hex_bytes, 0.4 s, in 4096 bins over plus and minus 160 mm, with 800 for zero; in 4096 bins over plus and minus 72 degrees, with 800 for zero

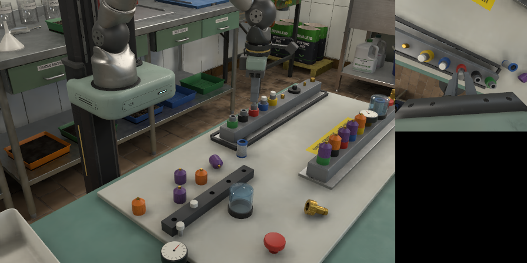R 156 429 989, 0 100 0, -22 0 -98, 14. Camera 542, 0 48 88, 100 0 0

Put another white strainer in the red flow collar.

7FE80087B800800800FFF
